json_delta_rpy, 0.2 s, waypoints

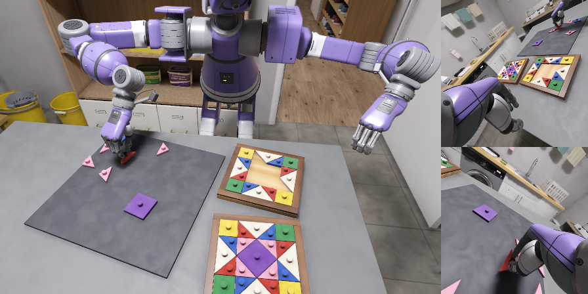R 459 -275 55, 0 0 -100, 95 -32 0, 1, tips 15 36 124, 16 60 126, 6 44 70, -10 40 62. L 445 404 151, 0 0 -100, -76 65 0, 25, tips 15 -27 124, 21 -67 125, 4 -67 125, -12 -67 122. Base. Camera 1040 86 638, -74 -8 -67, -11 99 1

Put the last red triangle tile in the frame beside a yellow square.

{"right": {"position": {"x": 2.4, "y": 29.9, "z": 12.0}, "rotation": {"roll": 0.0, "pitch": 0.0, "yaw": 5.5}, "grip": 0.00, "thumb": {"thumb_x": 0.7, "thumb_y": 5.0, "thumb_z": -1.5}, "index": {"index_x": 0.4, "index_y": -5.0, "index_z": -1.9}, "middle": {"middle_x": 0.0, "middle_y": 0.0, "middle_z": -2.2}, "ring": {"ring_x": 0.0, "ring_y": 1.0, "ring_z": -1.0}}, "left": {"position": {"x": 0.1, "y": 0.1, "z": 0.0}, "thumb": {"thumb_x": 0.2, "thumb_y": 0.0, "thumb_z": 0.0}, "index": {"index_x": 0.0, "index_y": -0.1, "index_z": -0.8}, "middle": {"middle_x": 0.0, "middle_y": 0.5, "middle_z": 0.2}, "ring": {"ring_x": 0.0, "ring_y": 0.1, "ring_z": 0.0}}, "base": {"forward": 0.0, "left": 0.1, "turn_left": 0.0}}
